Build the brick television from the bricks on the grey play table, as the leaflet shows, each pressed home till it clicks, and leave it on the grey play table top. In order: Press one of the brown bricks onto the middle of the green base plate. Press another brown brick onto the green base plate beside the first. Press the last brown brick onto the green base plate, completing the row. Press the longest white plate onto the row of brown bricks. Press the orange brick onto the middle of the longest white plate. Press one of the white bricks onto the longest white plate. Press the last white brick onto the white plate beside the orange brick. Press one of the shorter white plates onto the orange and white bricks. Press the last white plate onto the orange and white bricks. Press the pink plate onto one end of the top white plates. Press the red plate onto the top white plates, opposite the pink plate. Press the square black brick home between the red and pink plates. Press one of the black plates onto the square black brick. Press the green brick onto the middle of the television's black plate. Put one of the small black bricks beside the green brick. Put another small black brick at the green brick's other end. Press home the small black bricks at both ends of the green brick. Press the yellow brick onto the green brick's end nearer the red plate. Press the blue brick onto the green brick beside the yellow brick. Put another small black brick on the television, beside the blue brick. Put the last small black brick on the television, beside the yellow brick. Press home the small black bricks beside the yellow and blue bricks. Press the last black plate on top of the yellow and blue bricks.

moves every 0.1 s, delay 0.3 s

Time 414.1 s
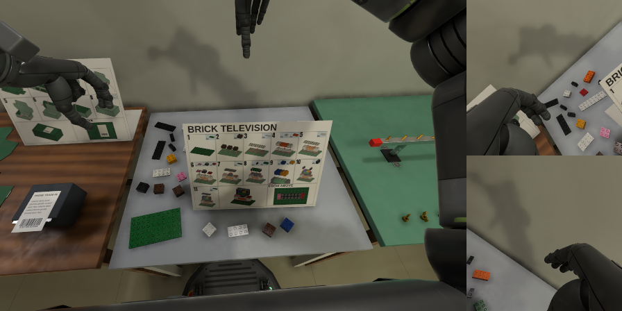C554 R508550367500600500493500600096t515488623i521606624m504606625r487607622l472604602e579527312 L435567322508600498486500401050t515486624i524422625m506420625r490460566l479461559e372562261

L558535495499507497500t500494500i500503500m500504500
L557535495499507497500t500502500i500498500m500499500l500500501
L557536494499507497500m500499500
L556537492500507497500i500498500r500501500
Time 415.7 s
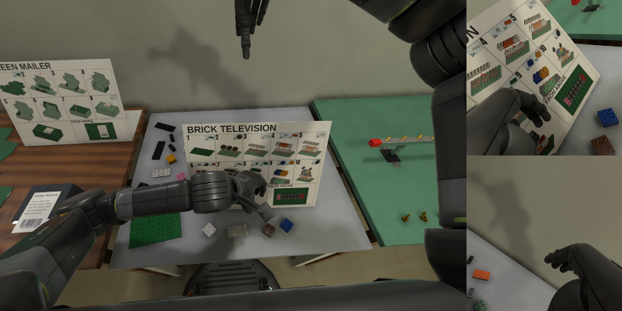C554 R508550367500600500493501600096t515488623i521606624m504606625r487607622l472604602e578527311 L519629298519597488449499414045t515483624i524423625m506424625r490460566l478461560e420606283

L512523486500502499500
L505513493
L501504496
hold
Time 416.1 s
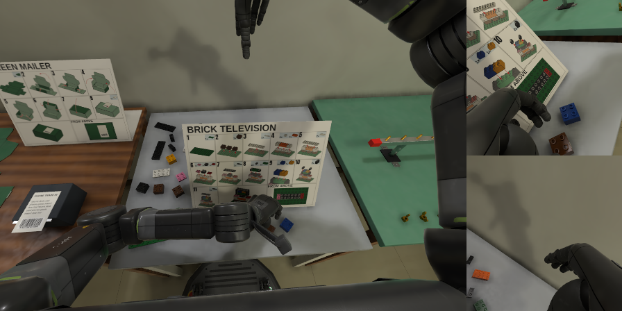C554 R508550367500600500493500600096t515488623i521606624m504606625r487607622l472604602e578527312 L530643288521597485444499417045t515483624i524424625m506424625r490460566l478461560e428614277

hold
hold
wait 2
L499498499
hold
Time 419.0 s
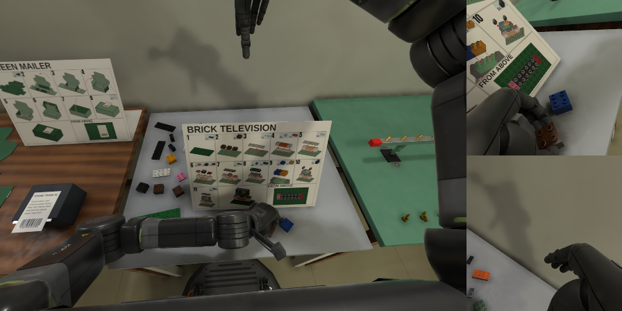C554 R508550367500600500493500600096t515488623i521606624m504606625r487607622l472604602e578527312 L530654288521596485442500418026t515473624i523432625m506433625r490460562l479460556e427617272

L471456505
L456465508
L449475509i498515496r500499499l500499498
L449487508
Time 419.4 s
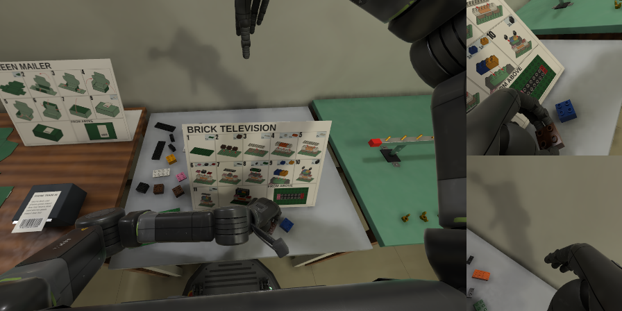C554 R508550367500600500493500600096t515488623i521606624m504606625r487607622l472604602e578527312 L529643288522596485442500418026t515474624i523433625m507433625r490460559l479460553e426614276

L458494507
L476499504i499515495r499499499
L491500501
hold
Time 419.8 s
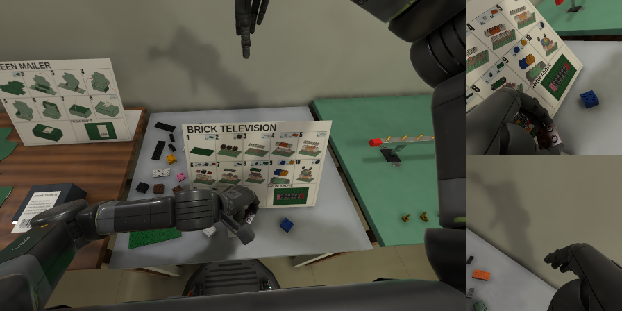C554 R508550367500600500493500600096t515488623i521606624m504606625r487607622l472604602e578527311 L510632292522596485442500418026t515474624i523433626m507433625r490459557l478459551e409606275

hold
hold
hold
hold
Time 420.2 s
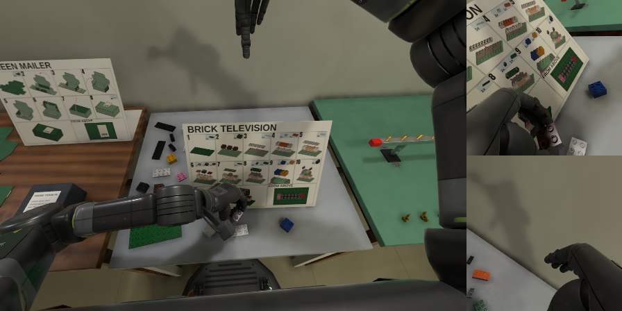C554 R508550367500600500493500600096t515488623i521606624m504606625r487607622l472604602e578527311 L504632293522596485442500418026t515474624i524433625m507433625r490458556l478459551e402603273

hold
L501500499
hold
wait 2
Lt504470489r500499499 B500499503
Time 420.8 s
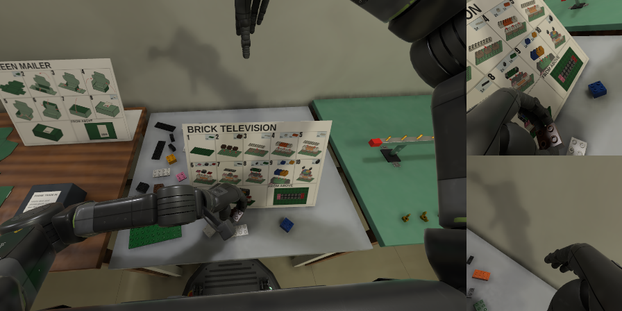C554 R508550367500600500493500600096t515488623i521606624m504606625r487607622l472604602e578527311 L504632293521596485442500418026t515474624i524433625m507433625r490458556l478459551e402603273

B502498512
B504495526
B506493541
B507490553
B509488563
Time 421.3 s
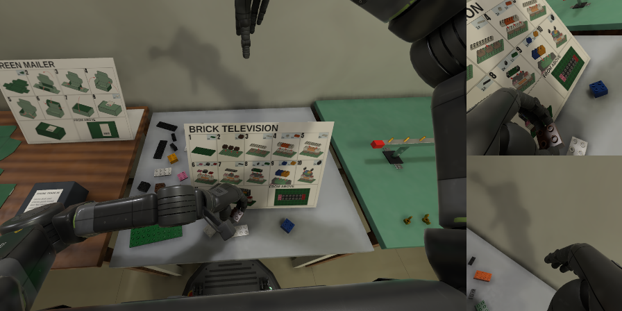C554 R508550367500600500493500600096t515488623i521606624m504606625r487607622l472604602e579527311 L504632293521597485442500418026t516474624i524433625m507433625r490457556l478459551e403603274

B511487571
B512487577
B512486579
B511486578
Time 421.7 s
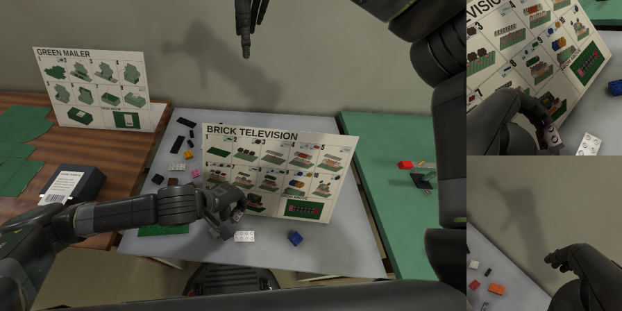C554 R508550367500600500493500600096t515488623i521606624m504606625r487607622l472604602e580527309 L504632293521596485442500418026t516474624i524433625m507433625r490457556l478459551e403603275

B511487575
B510488567
B509489559
B507491549
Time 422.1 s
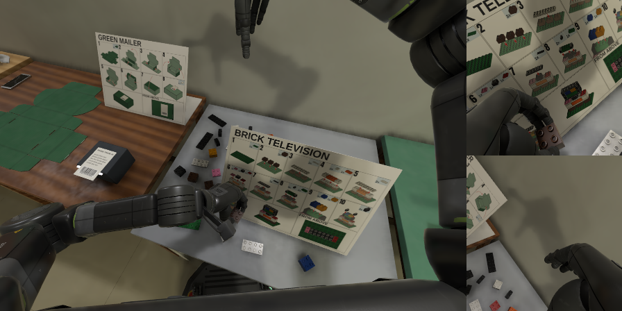C555 R508550367500600499493501600096t515488623i521606624m504606625r487607622l472604602e580527309 L504633293521596485442500418026t516474624i524433625m507433625r490457556l478459551e403603275

B505493537
B503496523
hold
hold
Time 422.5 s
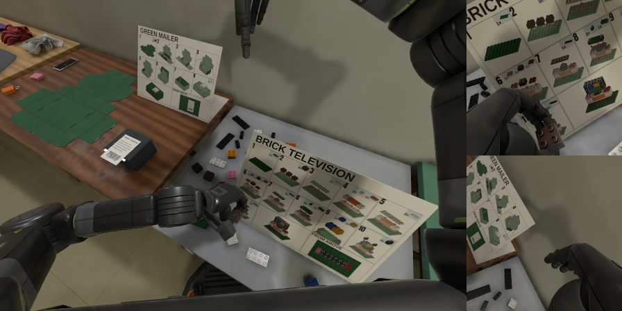C555 R508550367500600499493501600096t515488623i521606624m504606625r487607622l472604602e579526310 L504633293521596485442500418026t516474624i524433625m507433625r490457556l478459551e402603274

hold
hold
hold
L487503504501497500500
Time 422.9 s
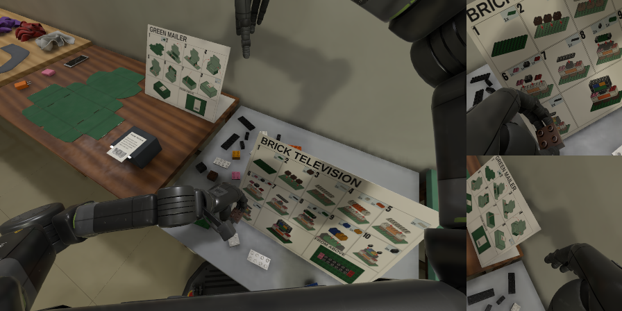C554 R508550367500600500493500600096t515488623i521606624m504606625r487607622l472604602e578526311 L504632293521596485442500418026t516474624i524433625m507433625r490457556l478459551e402603273

L473507508501494499500
L458512513501491499500
L453515516501491498500
L450516519500492499500
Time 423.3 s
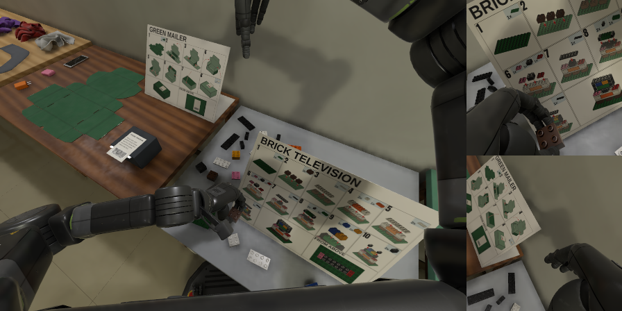C555 R508550367500600499493501600096t515488623i521606624m504606625r487607622l472604602e578527311 L501633294522597486444500417026t516474624i524433625m507433625r490457556l478459551e401603272

L450516519499492499500
L455513519499492501500
L462513515499492502500e482481485
L475515511500494502500
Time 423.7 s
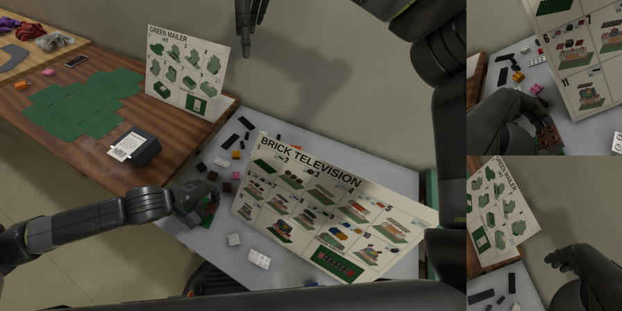C554 R508550367500600500493500600096t515488623i521606624m504606625r487607622l472604602e579527312 L482640301525596489454502411026t516474624i524433625m507433625r490457556l478459551e386596259

L486518506500496502500
L495514501
hold
hold
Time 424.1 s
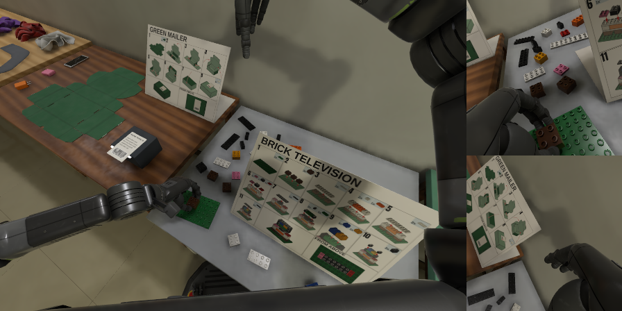C554 R508550367500600500493500600096t515488623i521606624m504606625r487607622l472604602e579527312 L469646307525596490463500407026t516474624i524433625m507433625r490457556l478459551e378589253

hold
hold
hold
L502498500
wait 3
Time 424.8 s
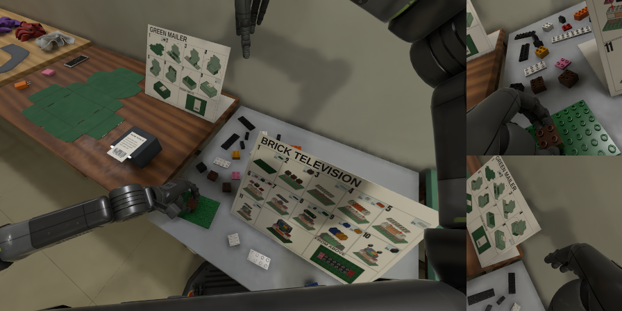C554 R508550367500600500493500600096t515488623i521606624m504606625r487607622l472604602e579527312 L468649307524597490464500407026t516474624i524433625m507433625r490457556l478459551e378590252

L500503499501501500500
L500507499
L500507499501501500500
L501504499t505470488
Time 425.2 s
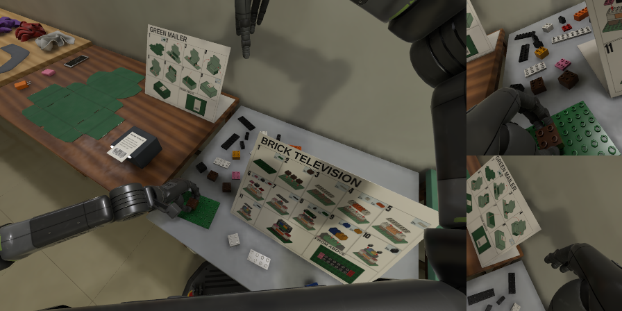C554 R508550367500600500493500600096t515488623i521606624m504606625r487607622l472604602e579527312 L468648307524597490464500407026t516474624i524433625m507433625r490457556l478459551e379590252

L501502499
L500503499
L500504499
L499506499499500501500t502470489m498515494
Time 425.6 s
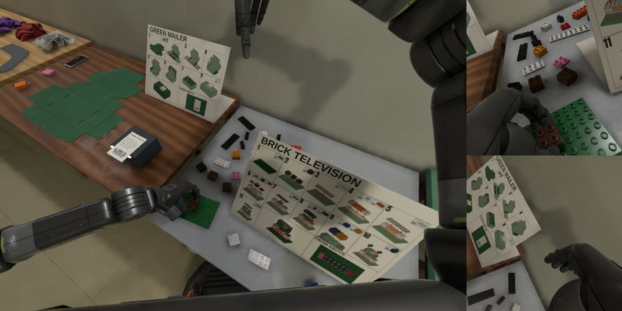C554 R508550367500600500493500600096t515488623i521606624m504606625r487607622l472604602e579527312 L468651307524597491463501407026t517474624i525433625m507434625r490457556l478459551e379591251

R501499499 L498509498
L498511498498500502500
L497511498
L497511498t500470489
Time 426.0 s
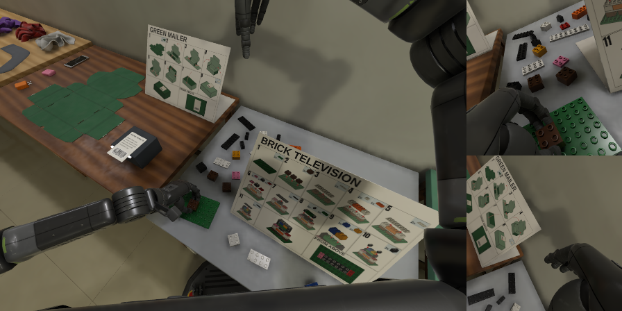C554 R508550367500600500493500600096t515488623i521606624m504606625r487607622l472604602e579527312 L468652308524597491462501407026t518474624i525433625m506434625r490457556l478459551e379591251

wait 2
L499504499500500501500
L500498499500500500500
L500498500500503500500
L500498500500506500500
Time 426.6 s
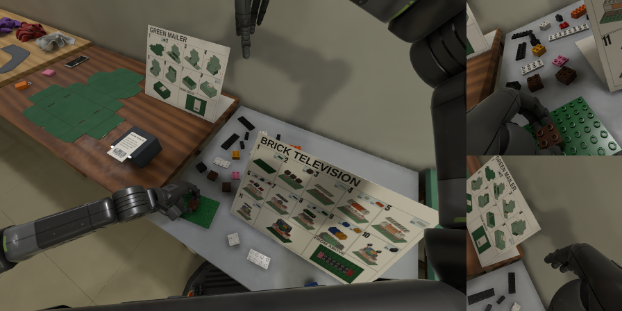C554 R508550367500600500493500600096t515488623i521606624m504606625r487607622l472604602e578527312 L468652308524597491462501408026t518474624i525433625m506434625r490457556l478459551e379591252

L500499500500506500500
hold
L501501499
L501502499
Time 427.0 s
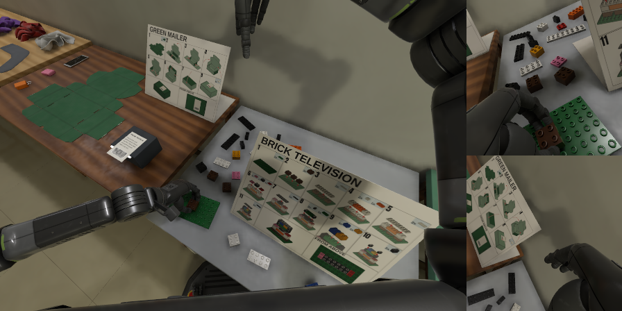C554 R508550367500600500493501600096t515488623i521606624m504606625r487607622l472604602e579527311 L468651307524597490458501409026t517474624i524433625m506434625r490457556l478459551e379590252

L501502499
hold
hold
L500504499
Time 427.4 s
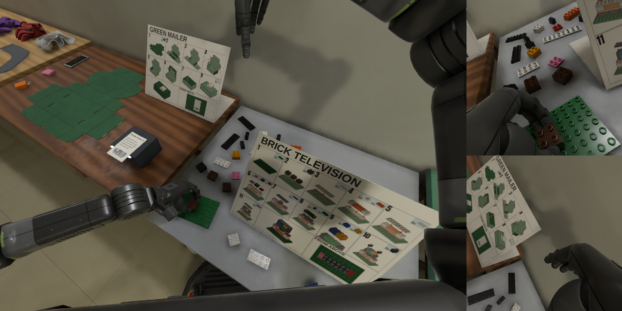C554 R508550367500600500493500600096t515488623i521606624m504606625r487607622l472604602e579527312 L468652307523597489456501410026t517474624i524433625m506434625r490457556l478459551e378590252

L500507499500500501500t503470489
L499509498
L499510498499500501500
hold
Lt500470489
hold
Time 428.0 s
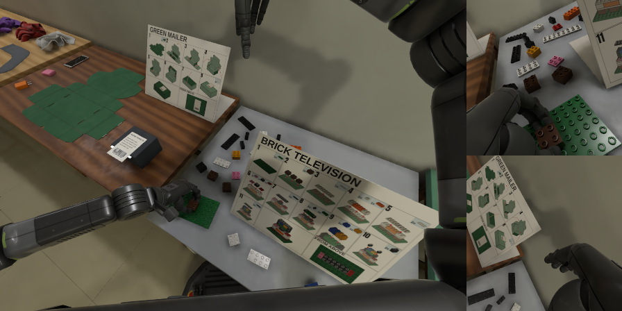C554 R508550367500600500493500600096t515488623i521606624m504606625r487607622l472604602e579527312 L468653308523597490456501410026t518474624i524433625m506435625r490457556l478459551e379590252

hold
L498511498498499502500
L498513497
L498513497
L498513497
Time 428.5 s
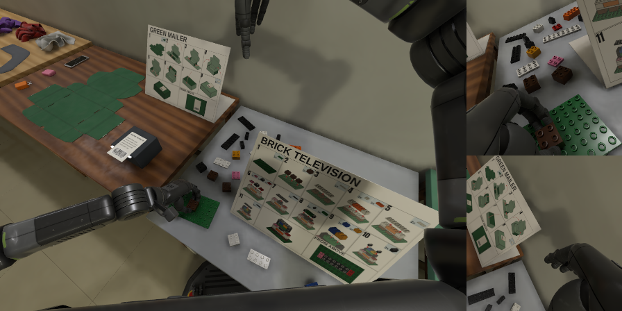C554 R508550367500600500493500600096t515488623i521606624m504606625r487607622l472604602e579527312 L468653308523597490455501410026t518474624i524433625m506435624r490457556l478459551e378590253

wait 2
L499506498499500501500t500484496i499507498m500507498
L501500499500500500500t500499500i500500501m500501500
L501499499t500501500i500499500m500499500
L501499499t500501500i500499500m500499500
Lt500501500i500498500m500498500
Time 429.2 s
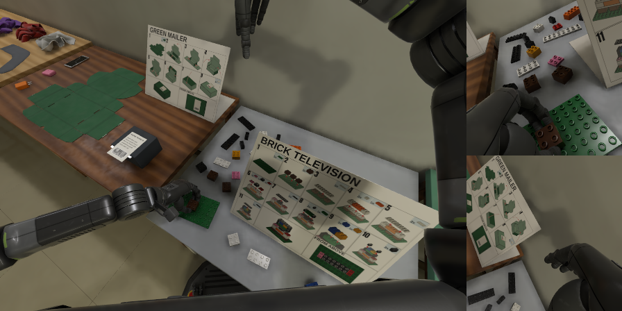C554 R508550367500600500493500600096t515488623i521606624m504606625r487607622l472604602e578527312 L467653308523597490456501410026t518475624i524433625m506435624r490457556l478459551e378590253

L501496499t500502500i500498500m500497500
L501484499t499507500i500493500m500491501r500501504l500501503
L502470502501500501500t498506500m500490501
L509465514502500504500t498503500m500494501r500502507l501502506e504493521
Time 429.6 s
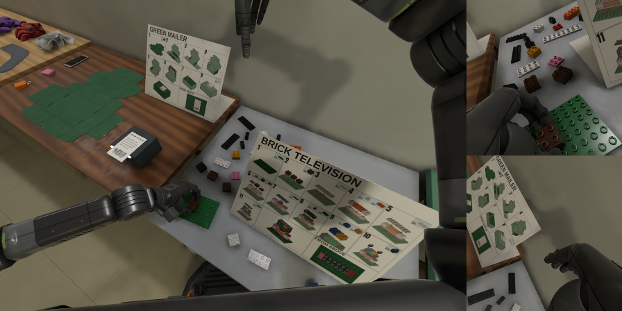C554 R508550367500600500493500600096t515488623i521606624m504606625r487607622l472604602e579527311 L468652308523597490456501410031t518477624i524431625m506434624r490457556l478459551e379590252

L518471528504500508500i499498500l501501504e517502536
L526484542504500510500r500500503l500500503
L528495549505500511500t499500500r500500502l500500502
L528501548505500511500r500500502
